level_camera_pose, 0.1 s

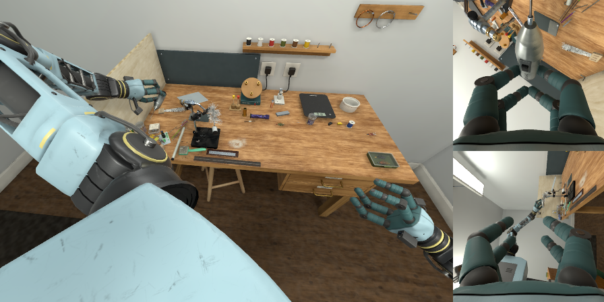R 357 416 191, -73 -18 66, -14 98 11, 45, tips 18 -30 131, 19 30 131, -19 30 131, -19 -30 131. L -280 417 635, 56 50 66, -77 61 19, 20, tips 19 19 131, 19 -18 131, -19 -6 127, -19 6 127. Camera 659, 0 79 62, 100 0 0
R589604298427482566486598511045t500500500i500500500m500500500r500500500 L430604409556550566423561519020t500500500i500500500m500500500r500500500

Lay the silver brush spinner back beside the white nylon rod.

R590604296427482566485598511045t500499500m500501500r500499500 L430623414539553575412546514005t500484494i502525488m500511494r500489494
